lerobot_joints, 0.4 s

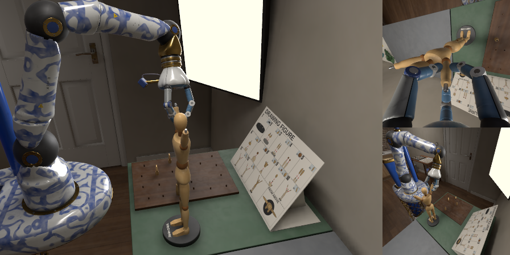R joints -1 12 21 97 -30 84 -26, 456 19 411, 0 -47 -88, 58 72 -38, 15, tips 0 -16 145, 14 8 145, -12 7 145. Torso joints 588. Base. Camera 334 -773 828, 18 85 -49, 98 -21 -2
{"j1.pos": -0.6, "j2.pos": 12.0, "j3.pos": 21.4, "j4.pos": 97.3, "j5.pos": -30.2, "j6.pos": 84.2, "j7.pos": -25.9, "grip.pos": 10, "thumb_x.pos": 0.0, "thumb_y.pos": -16.3, "thumb_z.pos": 145.0, "index_x.pos": 13.8, "index_y.pos": 7.7, "index_z.pos": 144.8, "middle_x.pos": -12.2, "middle_y.pos": 6.9, "middle_z.pos": 144.8, "t1.pos": 588.3, "forward.pos": 0.0, "left.pos": 0.0, "turn_left.pos": 0.0}

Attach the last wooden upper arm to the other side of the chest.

{"j1.pos": -0.6, "j2.pos": 12.0, "j3.pos": 21.4, "j4.pos": 97.3, "j5.pos": -30.2, "j6.pos": 84.2, "j7.pos": -26.0, "grip.pos": 13, "thumb_x.pos": 0.0, "thumb_y.pos": -19.0, "thumb_z.pos": 145.3, "index_x.pos": 16.0, "index_y.pos": 9.3, "index_z.pos": 145.2, "middle_x.pos": -14.5, "middle_y.pos": 8.4, "middle_z.pos": 145.2, "t1.pos": 588.3, "forward.pos": 0.0, "left.pos": -0.2, "turn_left.pos": 0.0}
